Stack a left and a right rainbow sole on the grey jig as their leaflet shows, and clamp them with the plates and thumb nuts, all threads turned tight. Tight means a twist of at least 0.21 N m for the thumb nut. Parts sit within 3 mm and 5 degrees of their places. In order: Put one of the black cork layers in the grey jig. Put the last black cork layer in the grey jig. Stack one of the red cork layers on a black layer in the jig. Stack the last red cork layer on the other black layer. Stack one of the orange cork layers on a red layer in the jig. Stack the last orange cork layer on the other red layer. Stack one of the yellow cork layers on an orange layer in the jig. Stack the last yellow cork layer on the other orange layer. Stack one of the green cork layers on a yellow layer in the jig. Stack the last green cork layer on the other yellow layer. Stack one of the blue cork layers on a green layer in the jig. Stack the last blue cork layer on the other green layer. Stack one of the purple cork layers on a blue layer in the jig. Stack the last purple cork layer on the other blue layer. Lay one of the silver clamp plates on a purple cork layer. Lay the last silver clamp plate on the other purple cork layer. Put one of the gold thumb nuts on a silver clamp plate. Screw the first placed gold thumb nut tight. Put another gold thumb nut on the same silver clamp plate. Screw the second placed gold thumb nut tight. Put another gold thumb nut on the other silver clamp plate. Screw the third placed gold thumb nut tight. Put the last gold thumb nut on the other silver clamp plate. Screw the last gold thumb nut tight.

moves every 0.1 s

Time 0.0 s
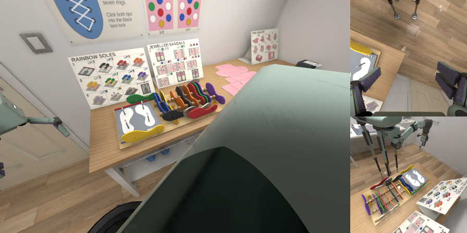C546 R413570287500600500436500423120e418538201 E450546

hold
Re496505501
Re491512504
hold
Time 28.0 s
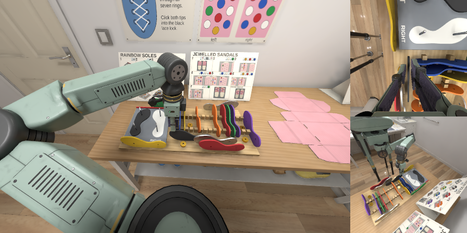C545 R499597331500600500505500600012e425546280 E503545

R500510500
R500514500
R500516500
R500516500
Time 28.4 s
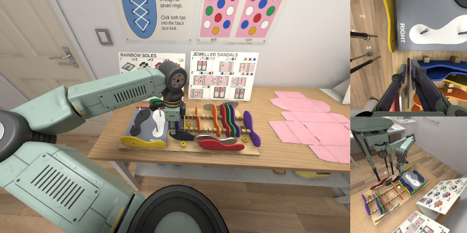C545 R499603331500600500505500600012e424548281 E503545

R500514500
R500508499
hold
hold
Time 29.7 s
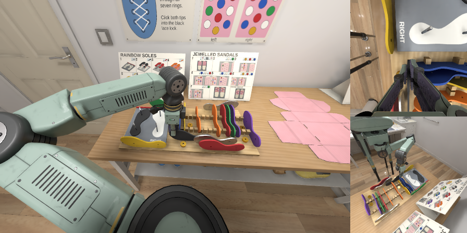C545 R499606331500600500505500600005e423549281 E503545

R500475501
R500460500e506486499
R500452499e507483498
R500459499e507484498
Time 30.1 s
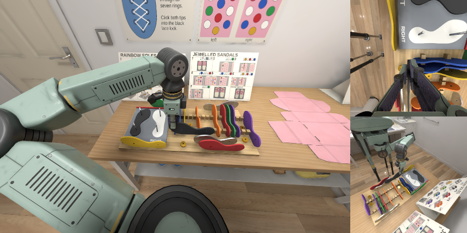C545 R499591331500600501505499600005e425544279 E503545

R500473500e506488500
R500486500e504494501
hold
hold
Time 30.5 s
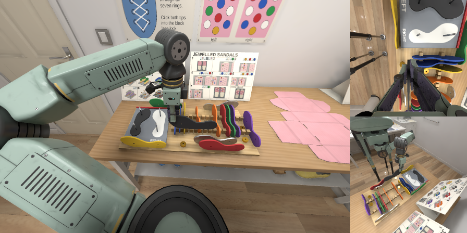C545 R499583331500600500505500600005e427541279 E503545

hold
hold
hold
R499501500
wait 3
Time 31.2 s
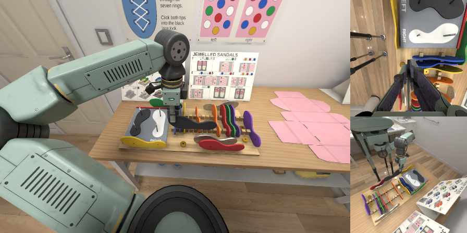C545 R499583331500600500505500600005e427541279 E503545

R500498500
R499497501500501500500
R492498505500505500500
R482499511501510499500
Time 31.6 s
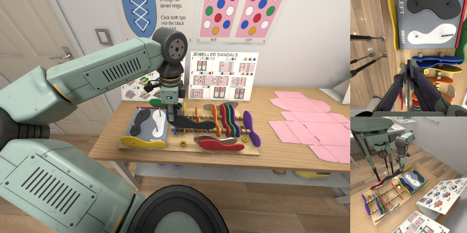C545 R496583332500600500510500599005e426541279 E503545

R469500520502518497500
R458500527503525496500e486524491
R451500531504529496500e488519488
R446500533505531497500e491510485
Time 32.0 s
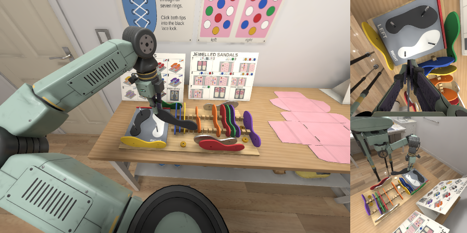C545 R478583344507600503546494589005e421551276 E503545

R445500534505532496500e494507489
R445500535505532496500e498504498
R446500534505532497500e501500503
R445499534505533497500e503502510
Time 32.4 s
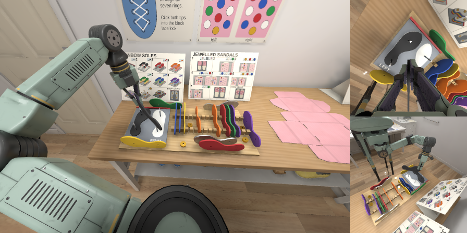C545 R455583358516599504580485557005e420553274 E503545

R444499535505533496500e507498517
R445500535505532496500e511498525
R448500533505530497500
R451503532505529497500
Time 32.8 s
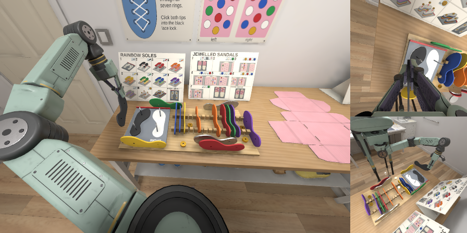C545 R432583372525597500596476515005e424554285 E503545

R463519524504523498500e515503529
R475537516503515500500e506508515
R487547509502508501500e496519502
R496549504
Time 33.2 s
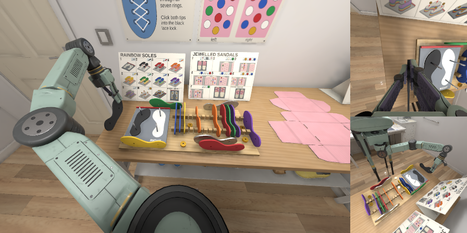C545 R423599378526597498596474495005e427559294 E503545

R500541501
R500528500500500500530
R500514500
R500505500
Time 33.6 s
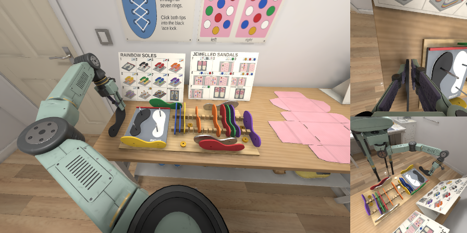C545 R423609378526597498597474494016e425565292 E503545

hold
hold
hold
R500500500501500500528
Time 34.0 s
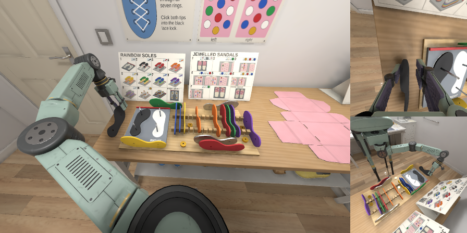C545 R423609378526597498597474495036e425565292 E503545

R496504500501500504500
R491511500500500508500
R488516501500500512500
R485519501501500515500
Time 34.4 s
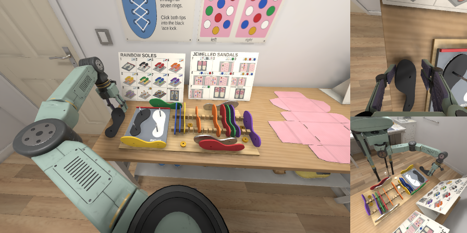C545 R419614378513599499599487494064e424565291 E503545

R489516492501501514500
R494511481501502510500
R501504471501504505500
R505499464500505502500
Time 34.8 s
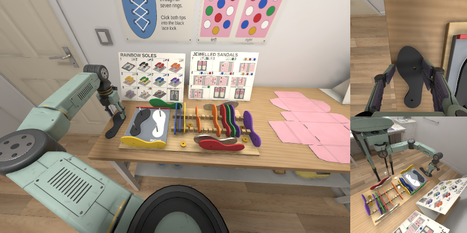C545 R417618370500600500600500490064e419564281 E503545

R508497461500505500500
R508497461500505499500
R507498469499504499500
R505498477499503499500
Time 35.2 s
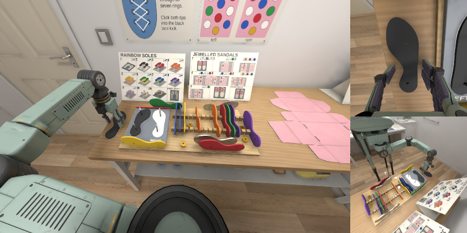C545 R420617355499600501599501484064e415562266 E503545

R503499488499502499500
hold
hold
R500500500
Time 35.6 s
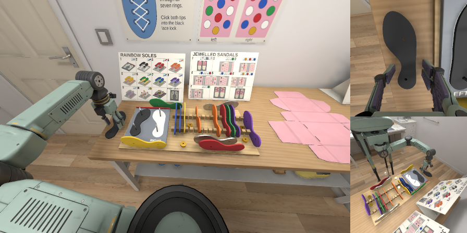C545 R420617353500600500598500483064e414562263 E503545

hold
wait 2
R499504500500498500500
R498509500500497500500
R498511500500497500500
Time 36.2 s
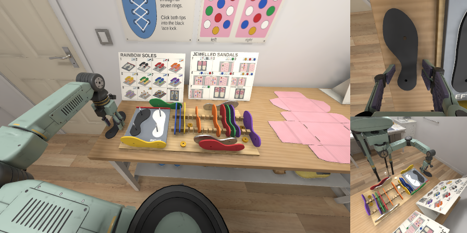C545 R420619353500600500599500485064e414563263 E503545

R499509500
hold
hold
hold
R500500500500500500460
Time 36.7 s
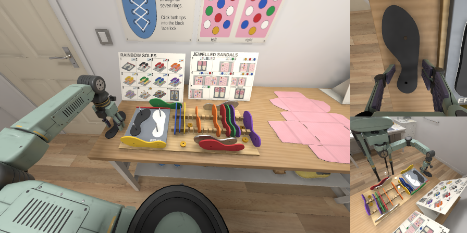C545 R420621353500600500599500486064e414564263 E503545

R500500500500500500460
R500500500500500500460
R500500500500500500460
R500501500500500500460
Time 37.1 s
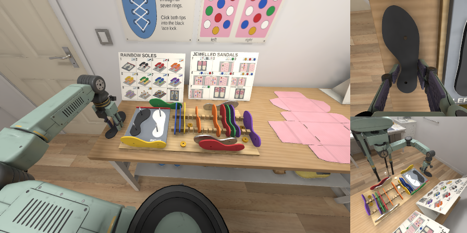C545 R420621353500600500599500486043e414564263 E503545

R500501500500500500490
R500501500500500500490
R500501500500500500490
hold
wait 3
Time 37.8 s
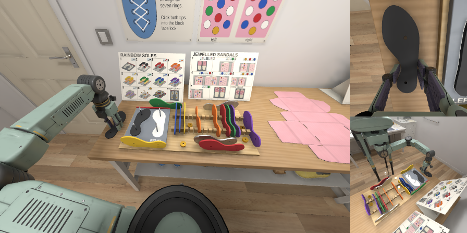C545 R420621353500600500599500486042e414564263 E503545

R500491500
R500479500
R500462500
R502451500
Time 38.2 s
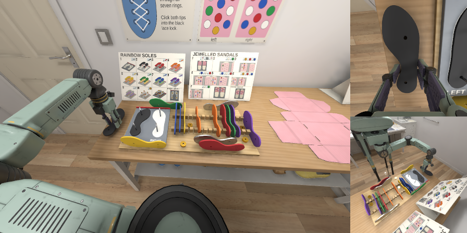C545 R420612353500600500599500486042e415560263 E503545

R514450500
R528459499500499500500
R545475499500498500500
R557491499499498500500
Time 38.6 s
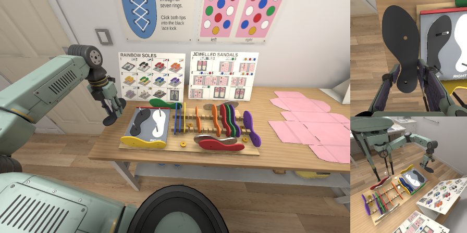C545 R431595353500600501599500488042e418550264 E503545

R561500499499498500500
R563501499500497499500
R562500499500497499500
R561500499500498499500
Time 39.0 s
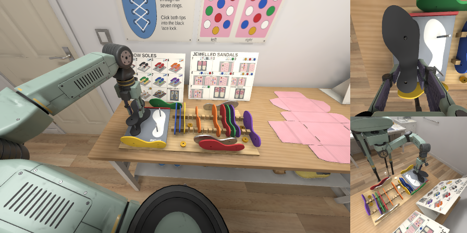C545 R457595352499600500600501491042e421546270 E503545

R558500499500498499500
R551501498500498499500e508502524
R536505499e502514522
R520510500500499499500e499515514
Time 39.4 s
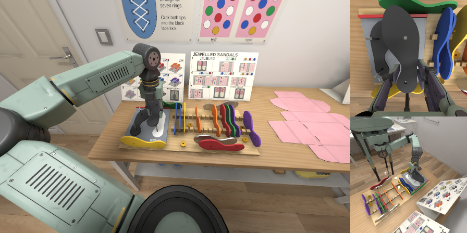C545 R478596351499600500600501494042e424546280 E503545

R508508500e500508507
hold
hold
hold
hold
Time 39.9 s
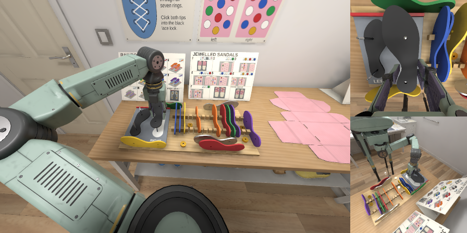C545 R481598351500600500600500494042e424548281 E503545

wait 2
R500504500
R500508499
R500511499
R500512499
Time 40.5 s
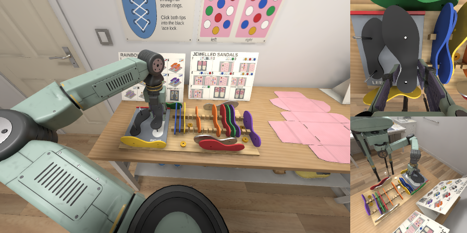C545 R481600351500600500600500494042e424549281 E503545

R500512500
R500511500
R500507500
hold
